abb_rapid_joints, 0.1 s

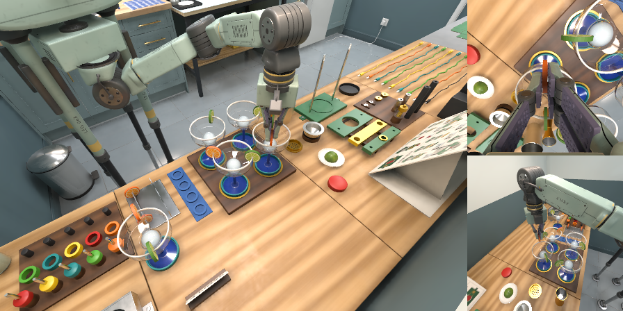R joints -54 110 78 74 73 106 37, 777 143 221, 0 0 -100, -87 -49 0, 6. Torso joints 606. Base. Camera 986 -236 605, -46 49 -74, 76 64 -5
MoveAbsJ [-54.4,110.2,78.2,73.9,73.1,106.2,36.5], vmax, fine, tool0;
g_MoveTo 5.7;
Set_torso [606.3];
Set_base [0.0,0.0,0.0];

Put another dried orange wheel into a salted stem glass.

MoveAbsJ [-54.4,110.1,78.3,74.3,73.1,105.9,35.8], vmax, fine, tool0;
g_MoveTo 7.0;
